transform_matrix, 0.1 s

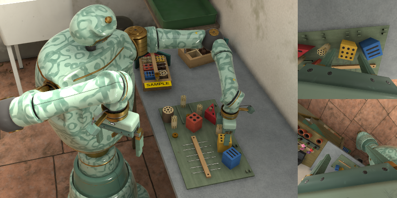R 440 -261 456, -1 0 -100, -96 -26 1, 110. L 505 269 87, 0 0 -100, 57 -82 0, 68. Base. Camera 968 -748 1262, -48 57 -67, 77 64 -2
right matrix: 0.265 -0.964 -0.006 0.440 -0.964 -0.265 0.002 -0.261 -0.004 0.006 -1.000 0.456; gripper: 0.110
left matrix: 0.821 0.571 0.000 0.505 0.571 -0.821 0.000 0.269 0.000 0.000 -1.000 0.087; gripper: 0.068
base: 0.000 0.000 0.000

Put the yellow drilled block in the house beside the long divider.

right matrix: 0.265 -0.964 -0.006 0.441 -0.964 -0.265 0.002 -0.261 -0.004 0.006 -1.000 0.456
left matrix: 0.821 0.571 0.001 0.505 0.571 -0.821 0.000 0.269 0.001 0.001 -1.000 0.074
